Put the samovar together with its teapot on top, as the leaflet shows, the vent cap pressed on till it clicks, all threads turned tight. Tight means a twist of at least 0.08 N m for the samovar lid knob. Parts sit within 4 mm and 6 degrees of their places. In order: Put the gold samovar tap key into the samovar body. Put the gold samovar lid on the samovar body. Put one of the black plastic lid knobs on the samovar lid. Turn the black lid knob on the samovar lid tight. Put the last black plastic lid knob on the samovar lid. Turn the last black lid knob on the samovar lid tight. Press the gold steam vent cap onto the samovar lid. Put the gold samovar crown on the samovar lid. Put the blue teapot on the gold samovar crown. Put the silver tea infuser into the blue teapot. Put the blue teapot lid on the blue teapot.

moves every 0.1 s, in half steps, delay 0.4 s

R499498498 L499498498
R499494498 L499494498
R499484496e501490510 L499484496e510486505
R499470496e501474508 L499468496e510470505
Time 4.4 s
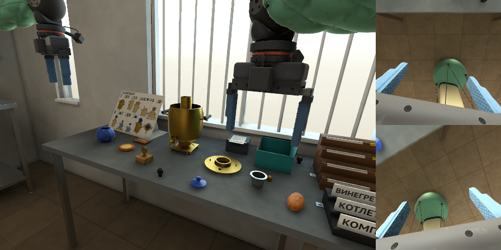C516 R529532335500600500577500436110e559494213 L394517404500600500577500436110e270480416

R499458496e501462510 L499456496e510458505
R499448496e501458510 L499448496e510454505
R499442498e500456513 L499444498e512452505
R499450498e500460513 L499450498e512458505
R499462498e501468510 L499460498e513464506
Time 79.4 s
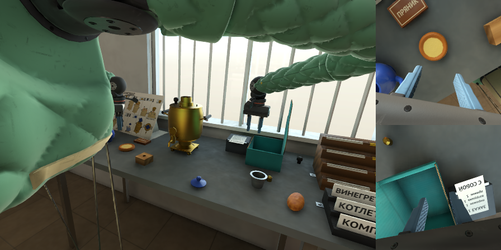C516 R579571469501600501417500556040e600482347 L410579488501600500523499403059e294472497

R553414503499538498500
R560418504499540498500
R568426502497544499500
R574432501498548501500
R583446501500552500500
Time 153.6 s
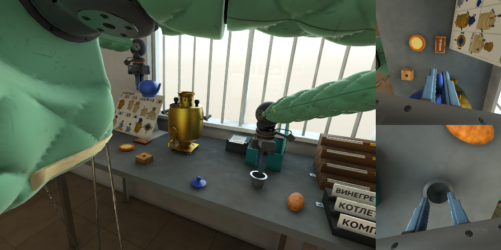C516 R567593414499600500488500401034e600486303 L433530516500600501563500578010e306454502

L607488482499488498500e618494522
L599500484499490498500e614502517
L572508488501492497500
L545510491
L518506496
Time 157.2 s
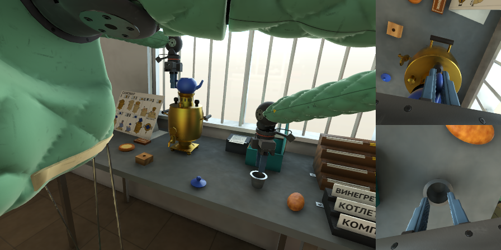C516 R567593413499600500488500401034e600486303 L477527507500600500545500590010e352448511

hold
hold
hold
hold
hold
hold
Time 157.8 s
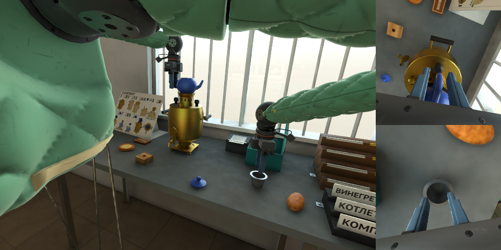C516 R567593413499600500488500401034e600486303 L477528507500600500545500590032e352448511

hold
hold
L496498500
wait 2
L496496497
hold
R497496499500500500540 L497494499e512500501
R497496499500500500540 L497478499e511492499
R497496499500500500540 L497460499e508486498
R497496499499500498530 L496444497e507482496
L495434498e504478496
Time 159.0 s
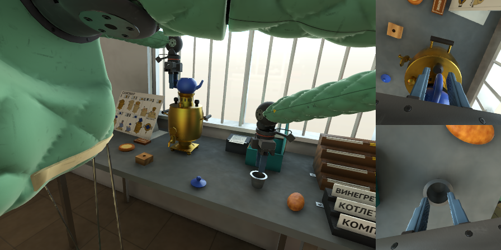C516 R567593413499600500489500401034e600486303 L477528507500600500545500590032e352448511

R497498499 L485428501500504500500e495476494
R497500499 L469424504500512500500e479476493
R496512497 L433440509500534500500e445492492
R497522499 L401456511499556498500e412508490
R497530499 L381486512499574498500e398526488
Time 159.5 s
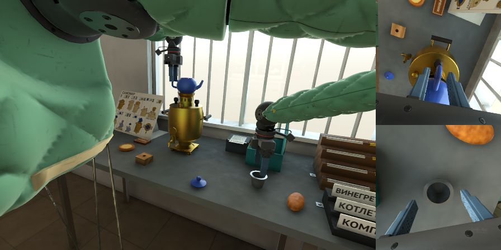C516 R567593414500600500488500401080e600486303 L477517507500600500545500589032e351442510

R497528499 L379512513500582500500e402538486
R497516499 L381532512498576501500e404546483
R499504498 L387542512498564501500e404546478
L394544511500540500500e411542475
L406542509501516502500e428536476
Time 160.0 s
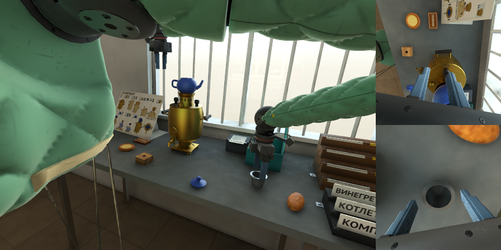C516 R567598413500600500489500401080e601487305 L457504510501600500576499565032e330440506

L431538505e454526483
L457530504
L479514502
hold
hold
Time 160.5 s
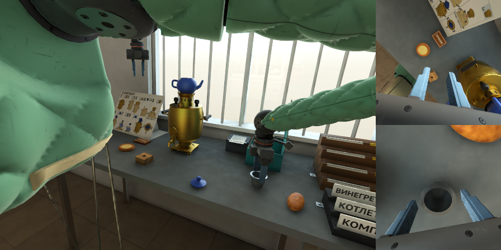C516 R567601413500600500488500401080e601488305 L428515514501600500598499522032e302451499

hold
R497496499502500499474
hold
hold
hold
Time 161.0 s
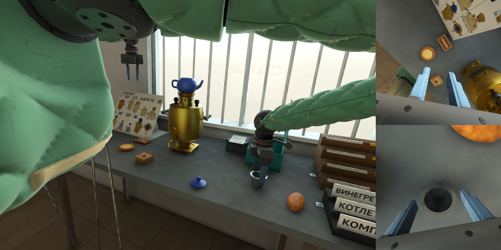C516 R567601413500600500489500401080e601488306 L422519514500600500598500522032e297453497

hold
hold
R497478499
R496456500
R490428507
R480408519
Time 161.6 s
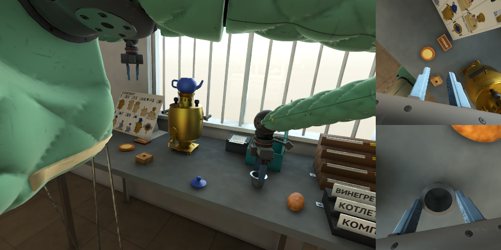C516 R567601414500600500489500401063e600488305 L422519514500600500597500522032e297453497

R470396533e505478529
R461396542497502499500e508478547
R455396549
R454400552500502500500
R451404554500502500500
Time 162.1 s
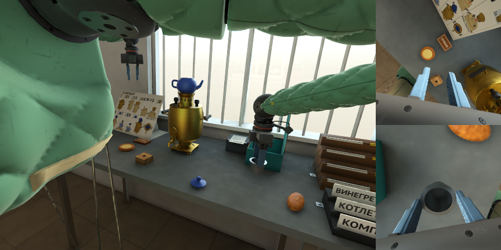C516 R563581418500600501489501401063e601484304 L422519514500600500597500522032e297453497

R447402555500502500500
R447406555500502500500e503474583
R445408556500504500500
R446406558
R447408560500502500500
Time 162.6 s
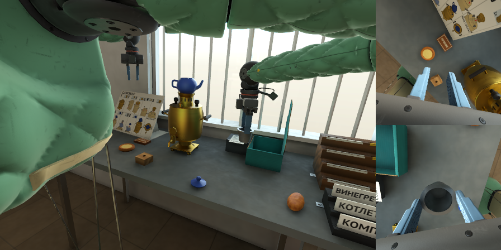C516 R551554432501600500486500401063e602479319 L422519514500600500597500522032e297453497

R445408561500502500500
R443408560500502500500e485464599
R444410559501502502500e483460591
R444408559501502502500
R444414559500504500500
